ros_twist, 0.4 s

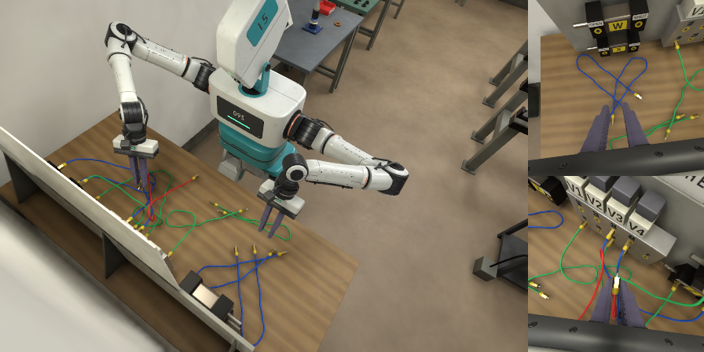R 497 -165 205, 32 16 -93, 45 -90 0, 15. L 400 302 239, 36 0 -93, 0 -100 0, 26. Base. Camera 767 444 1095, -51 -26 -82, -56 83 9

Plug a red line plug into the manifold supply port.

right_twist: {linear: {x: 0.063, y: -0.051, z: 0.073}, angular: {x: -0.02, y: 0.05, z: -0.72}}
right_gripper: {position: 0.000}
left_twist: {linear: {x: 0.000, y: 0.000, z: 0.000}, angular: {x: 0.00, y: 0.00, z: 0.00}}
left_gripper: {position: 0.026}
cmd_vel: {linear: {x: 0.000, y: 0.000}, angular: {z: 0.000}}
